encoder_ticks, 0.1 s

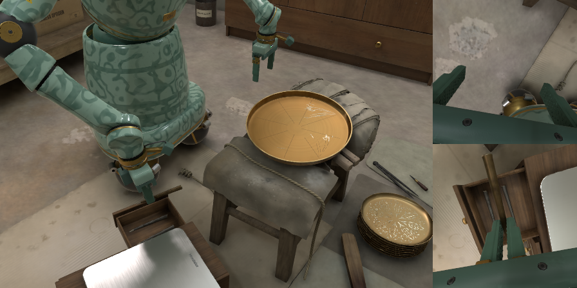R joints 18 56 -44 90 51 -42 -17, 365 -387 288, 14 9 -99, 87 -49 8, 8. L joints 6 39 -23 112 50 -88 58, 346 295 349, 0 0 -100, 0 -100 0, 110. Torso joints 25. Camera 874 -867 991, -42 67 -61, 84 54 0
2252,2690,1545,3071,2627,1573,1855,8,2119,2496,1783,3318,2613,1050,2713,110,25

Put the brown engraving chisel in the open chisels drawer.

2275,2647,1500,2942,2626,1675,1739,0,2120,2496,1783,3317,2612,1050,2713,110,25
